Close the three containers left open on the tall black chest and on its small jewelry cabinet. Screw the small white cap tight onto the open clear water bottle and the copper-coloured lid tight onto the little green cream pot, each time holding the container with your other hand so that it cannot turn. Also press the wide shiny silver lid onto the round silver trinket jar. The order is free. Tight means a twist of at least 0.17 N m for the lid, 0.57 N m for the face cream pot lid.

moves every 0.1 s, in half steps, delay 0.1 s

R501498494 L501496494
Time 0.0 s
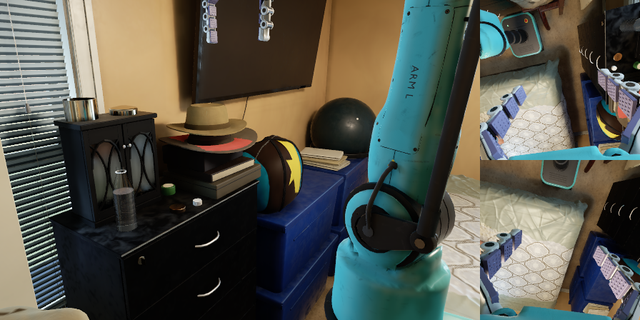C517 R629491422500600500418500557116e626462323 L497488430500600500418500557116e556461351

R496502498499502503500 L497498499501502502500
R488508503499504506500 L492500506501504504500
R474522515496508512500 L479506519498510508500
R459540528495514521500 L468510534496514515500
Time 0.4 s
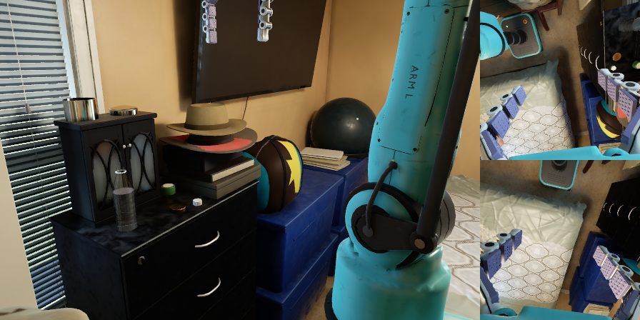C517 R627493423497600499419498559116e626463324 L496489431498600500419499559116e555460352

R439558542493520529500 L451516553496522522500
R425572554492524537500 L438520569495528528500
R416580557489526541500 L428524576494532533500
R412584560489528544500 L424524581493534536500
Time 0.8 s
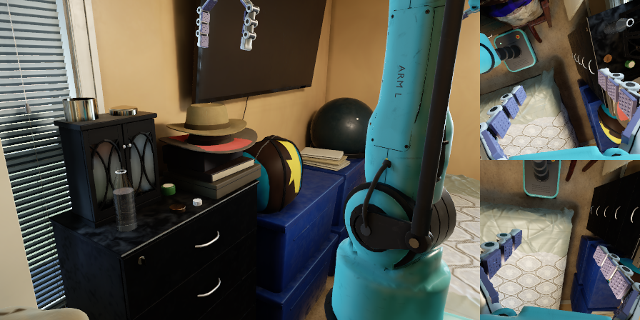C517 R616504431479598496428488568116e626464330 L486492442484599498429490570116e551460358

R410584559487530545500 L423524582493536536500
R408586560488530547500 L422524585494536538500
R409586562488530547500 L420524586494536538500
R409586562490530546500 L420526586494536538500
